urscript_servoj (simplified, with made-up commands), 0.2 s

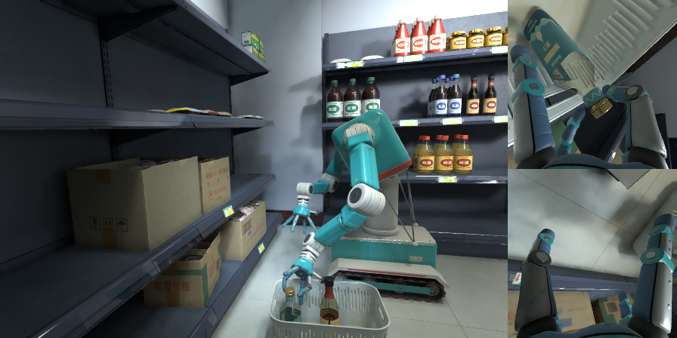R joints 54 -2 -55 82 19 -77 -2, 390 136 262, 11 35 -93, 28 89 37, 126, tips 0 -73 123, 95 0 110, 0 72 123, -95 0 110. L joints 12 54 -35 91 -18 -78 40, 350 596 202, 29 79 -55, -94 35 0, 38, tips 0 27 122, 95 0 110, 0 -24 122, -95 0 110. Torso joints 15. Camera 176 1565 772, 29 -95 -13, -96 -29 -4
right: servoj([0.9338, -0.0317, -0.9542, 1.4381, 0.3391, -1.3400, -0.0378])
right: rq_move(0)
right: set_thumb([0.000, -0.073, 0.123])
right: set_index([0.095, 0.000, 0.110])
right: set_middle([0.000, 0.072, 0.123])
right: set_ring([-0.095, 0.000, 0.110])
left: servoj([0.2176, 0.9489, -0.6146, 1.5961, -0.3201, -1.3529, 0.6985])
left: rq_move(178)
left: set_thumb([0.000, 0.027, 0.122])
left: set_index([0.095, 0.000, 0.110])
left: set_middle([0.000, -0.024, 0.122])
left: set_ring([-0.095, 0.000, 0.110])
set_torso([0.015])

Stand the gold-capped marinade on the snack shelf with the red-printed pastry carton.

right: set_index([0.097, 0.000, 0.109])
right: set_ring([-0.097, 0.000, 0.109])
left: servoj([0.2329, 0.9425, -0.6144, 1.5415, -0.3183, -1.3089, 0.7027])
left: rq_move(210)
left: set_thumb([0.000, 0.016, 0.118])
left: set_middle([0.000, -0.010, 0.116])
